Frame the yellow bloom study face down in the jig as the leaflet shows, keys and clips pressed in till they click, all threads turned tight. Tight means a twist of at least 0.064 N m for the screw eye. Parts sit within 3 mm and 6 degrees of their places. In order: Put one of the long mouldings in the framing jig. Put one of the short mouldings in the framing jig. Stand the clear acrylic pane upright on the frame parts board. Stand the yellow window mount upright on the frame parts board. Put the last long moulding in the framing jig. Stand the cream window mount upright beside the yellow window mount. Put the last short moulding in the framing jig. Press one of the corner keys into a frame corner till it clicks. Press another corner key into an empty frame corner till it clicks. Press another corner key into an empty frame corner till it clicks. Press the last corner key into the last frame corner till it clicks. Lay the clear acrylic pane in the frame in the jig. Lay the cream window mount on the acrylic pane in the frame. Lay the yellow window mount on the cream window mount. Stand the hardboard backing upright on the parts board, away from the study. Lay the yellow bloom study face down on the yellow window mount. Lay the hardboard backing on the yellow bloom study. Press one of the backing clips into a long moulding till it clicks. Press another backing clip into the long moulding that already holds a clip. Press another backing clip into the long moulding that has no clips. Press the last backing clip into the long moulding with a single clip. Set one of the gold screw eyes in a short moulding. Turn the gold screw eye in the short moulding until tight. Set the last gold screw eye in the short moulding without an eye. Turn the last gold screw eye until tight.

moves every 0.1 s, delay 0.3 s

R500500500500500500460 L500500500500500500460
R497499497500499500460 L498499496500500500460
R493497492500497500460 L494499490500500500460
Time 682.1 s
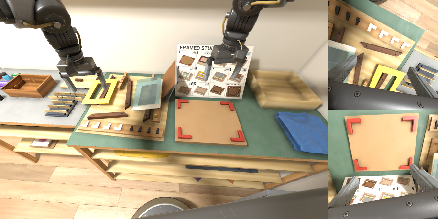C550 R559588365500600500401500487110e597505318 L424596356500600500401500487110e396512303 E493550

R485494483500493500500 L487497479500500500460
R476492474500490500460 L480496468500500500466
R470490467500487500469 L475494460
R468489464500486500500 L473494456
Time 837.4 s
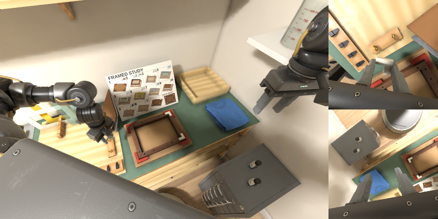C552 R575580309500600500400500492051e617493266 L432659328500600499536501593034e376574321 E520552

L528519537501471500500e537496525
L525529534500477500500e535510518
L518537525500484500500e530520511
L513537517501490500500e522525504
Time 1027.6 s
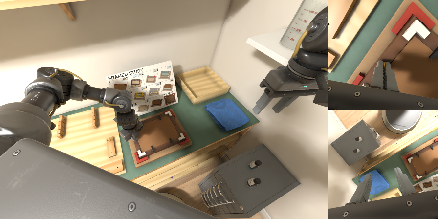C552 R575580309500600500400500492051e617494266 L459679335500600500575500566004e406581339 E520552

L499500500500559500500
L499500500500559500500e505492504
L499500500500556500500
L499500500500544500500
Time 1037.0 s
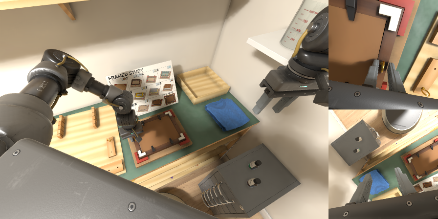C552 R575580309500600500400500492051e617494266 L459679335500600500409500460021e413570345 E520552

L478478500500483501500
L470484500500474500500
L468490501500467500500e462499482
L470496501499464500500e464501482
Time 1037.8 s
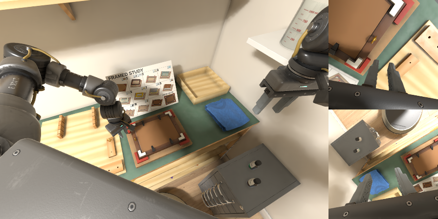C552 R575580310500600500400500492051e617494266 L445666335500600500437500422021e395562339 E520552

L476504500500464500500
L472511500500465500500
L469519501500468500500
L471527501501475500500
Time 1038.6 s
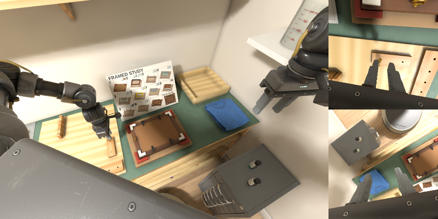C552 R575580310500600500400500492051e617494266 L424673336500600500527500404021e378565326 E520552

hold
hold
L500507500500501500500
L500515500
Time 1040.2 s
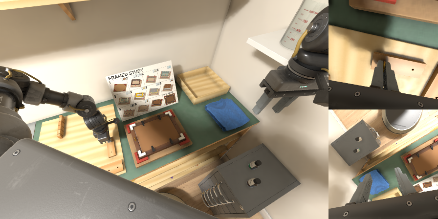C552 R575580309500600500400500492051e617494266 L421686336500600501534501406004e380571326 E520552

L502489500
L508477502500498500500
L517469504499495500500
L531466508499489500500
L543470510500484500500
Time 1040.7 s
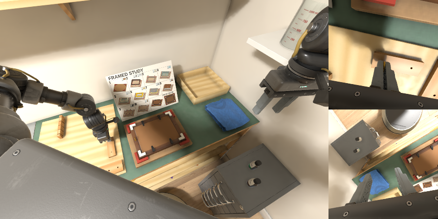C552 R575580309500600500400500492051e617494266 L422683336500600501534501406004e379569326 E520552

L553480514500477501500e541495532
L559490515500472501500e553500535
L562497516499470500500
L564499516500469500500
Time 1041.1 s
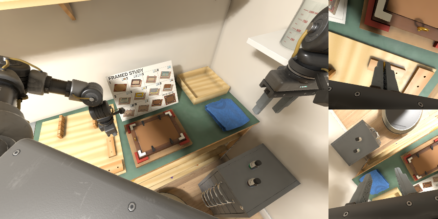C552 R575580310500600500400500492051e617494266 L435670339500600501550500413004e384565331 E520552

L563500515500468500500
L563500515501468500500
L563500515500468500500
L564500516500468500500
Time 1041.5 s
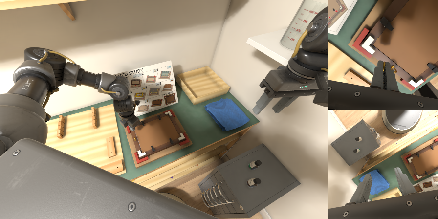C552 R575580309500600500400500492051e617494266 L460669346500600500581500442004e406567343 E520552

L563500516500468500500
L563500515501469500500
L562502515501470500500e562507497
L560506515501473500500e564507493
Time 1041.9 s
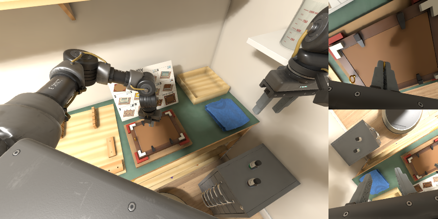C552 R575580309500600500400500492051e617494266 L486669352500600499599500483004e430571349 E520552

L551513513501479500500
L540518510501486499500
L521513506501493499500
L506505503
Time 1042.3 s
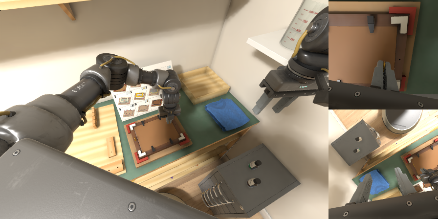C552 R575580309500600500400500492051e617493266 L510671359499600500597501523004e455574348 E520552

L499500501
hold
hold
L500501500
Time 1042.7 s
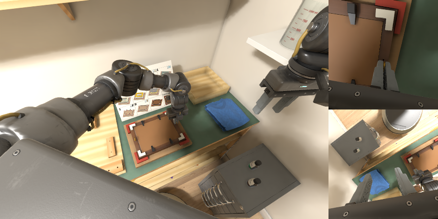C552 R575580309500600500400500492051e617494266 L518675360500600500595500532004e467578344 E520552

L500503501
L499505501
L499505501
L500505500
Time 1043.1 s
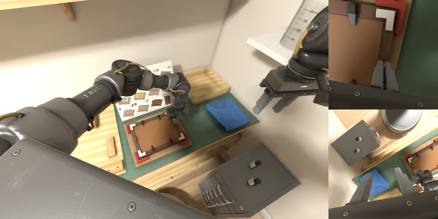C552 R575580309500600500400500492051e617494266 L518675360500600500595500532004e467578344 E520552

L500505500
L500505499
L500505500
L500505500500499500500
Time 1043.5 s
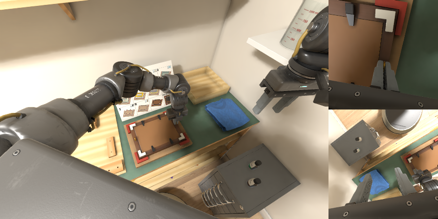C552 R575580309500600500400500492051e617494266 L518677361500600500595500532004e468579344 E520552

L500500500
hold
hold
hold
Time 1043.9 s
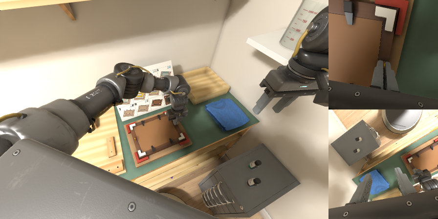C552 R575580310500600500400500492051e617494266 L518678361500600501595500532004e468580344 E520552

hold
hold
L499500501499510500500
L499500501499529500500
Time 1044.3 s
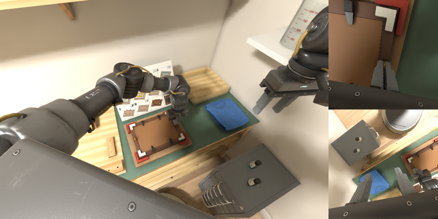C552 R575580310500600500400500492051e617494266 L518678361500600500595500532004e468580343 E520552

L500501501500546500500
L499501501500553500500
L499501501499555500500
L499501501499554500500
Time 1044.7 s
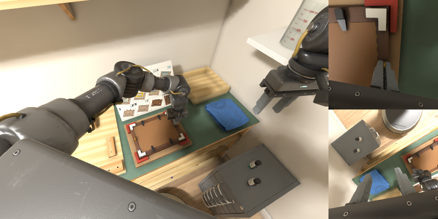C552 R575580310500600500400500492051e617494266 L518678361500600500600500508004e468579344 E520552

L499501500500554500500
L499501500500554500500
L499501501500554501500
L499501501500553501500
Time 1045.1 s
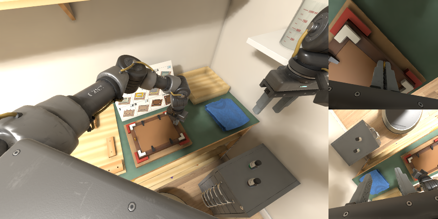C552 R575580310500600500400500492051e617494266 L518678361500600500578500437004e470574344 E520552

L499501501500554500500
L499501501500554500500
L499501501500554500500
L499501501500553501500
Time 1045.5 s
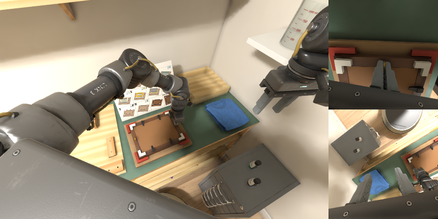C552 R575580310500600500400500492051e617494266 L518678361500600500513500401004e474569344 E520552

L499501501500554501500
L499501501500551500500
L499501501500533500500
hold
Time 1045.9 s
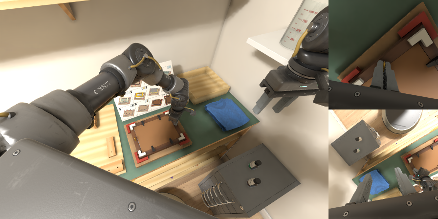C552 R575580310500600500400500492051e617494266 L518678361500600500442500419004e478564344 E520552

L499501501500502500500
hold
hold
L500500500
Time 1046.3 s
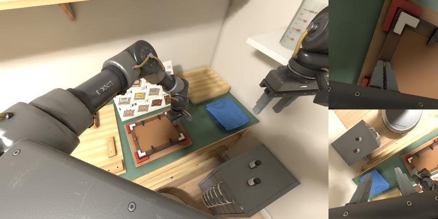C552 R575580310500600500400500492051e617494266 L518678361500600499415500447004e480561343 E520552

hold
hold
L500500500500500500500
hold
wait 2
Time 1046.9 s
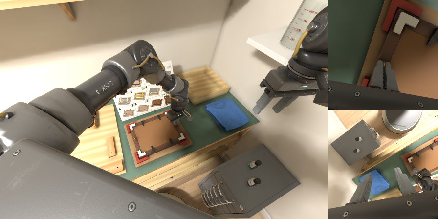C552 R575580309500600500400500492051e617494266 L518678360500600500415500447004e481561343 E520552

hold
L500500500500500500529
hold
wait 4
L500500500500495500500
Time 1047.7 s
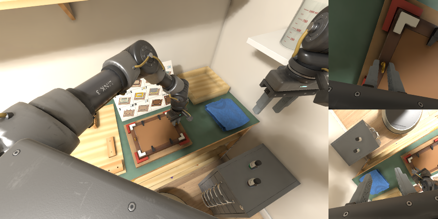C552 R575580309500600500400500492051e617494266 L518678360500600500415500447026e481561343 E520552

L500501500500477500500e486515504
L499501501500459500500e477527506
L498501501500449501500
L498500501500447501500
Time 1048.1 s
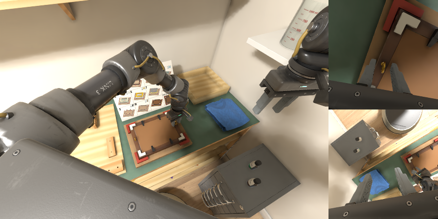C552 R575580310500600500400500492051e617494266 L518678361500600500418500443033e480561343 E520552

L500500500500448501500
L500500499501448500500
L501500499501448500500
L499500500500447500500
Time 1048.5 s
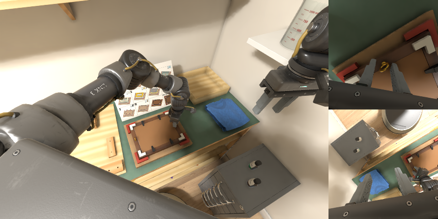C552 R575580309500600500400500492051e617494266 L518679361500600499474499403033e474570344 E520552

L500500501500448500500
L500500500500448500500
L500500500500448501500
L500500499500448501500
